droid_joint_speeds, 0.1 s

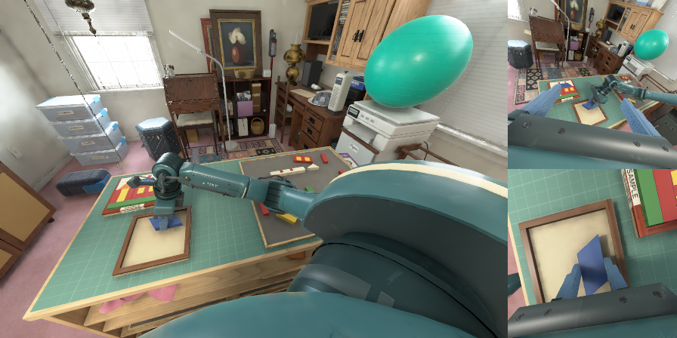R joints 47 21 -47 91 -127 91 -13, 516 -70 897, 16 29 -94, 87 -49 0, 42. L joints 49 40 -1 111 -83 86 -10, 466 191 1246, 42 -85 -33, -88 -46 8, 110. Torso joints 421. Base. Head -43 39. Camera 92 -59 1360, 57 -53 -63, -68 -73 0

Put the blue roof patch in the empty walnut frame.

[-0.02, 0.00, -0.01, -0.02, -0.01, -0.03, -0.01, 0.71, 0.00, 0.00, 0.00, 0.00, 0.00, 0.00, 0.00, 0.00, 0.000, 0.000, 0.000, 0.00, 0.00, 0.00]
